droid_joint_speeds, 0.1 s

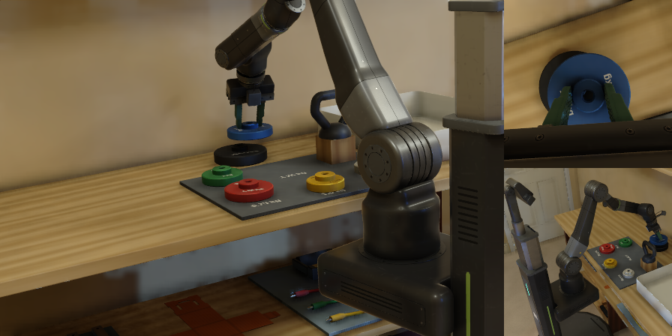R joints 3 38 79 -14 42 -149, 673 -128 859, 37 -17 -91, -42 -91 0, 42. Torso joints 310. Camera -949 1133 1296, 76 -59 -26, -63 -78 -7

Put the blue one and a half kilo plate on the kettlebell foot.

[-0.10, 0.16, -0.11, -0.06, -0.03, 0.14, 0.73, 0.000]
